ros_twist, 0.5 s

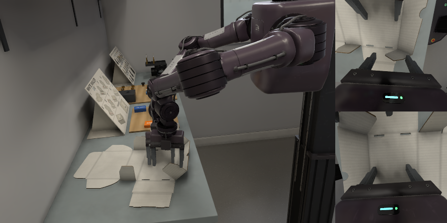R 491 12 878, 1 39 -92, 100 -2 0, 83. L 452 121 941, 7 0 -100, -100 6 -7, 84. Base. Camera 357 945 1476, 9 -92 -38, -99 -6 -8

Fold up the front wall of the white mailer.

right_twist: {linear: {x: 0.000, y: 0.000, z: 0.000}, angular: {x: 0.00, y: 0.00, z: 0.00}}
right_gripper: {position: 0.084}
left_twist: {linear: {x: 0.068, y: -0.005, z: 0.003}, angular: {x: 0.00, y: 0.00, z: 0.00}}
left_gripper: {position: 0.083}
cmd_vel: {linear: {x: 0.000, y: 0.000}, angular: {z: 0.000}}
